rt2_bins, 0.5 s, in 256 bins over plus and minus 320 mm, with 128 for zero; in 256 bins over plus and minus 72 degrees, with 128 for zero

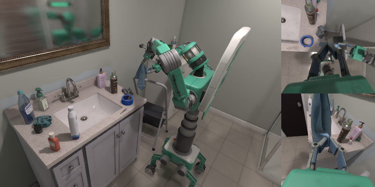R 467 70 1117, 40 87 -28, 91 -42 -3, 3. L 453 162 1242, 52 -20 -83, 18 -93 33, 2. Base. Camera -241 1243 1742, 46 -71 -53, -82 -58 7

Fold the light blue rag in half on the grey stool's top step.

0 120 110 139 121 130 93 255 122 119 126 133 121 126 254 128 128 128
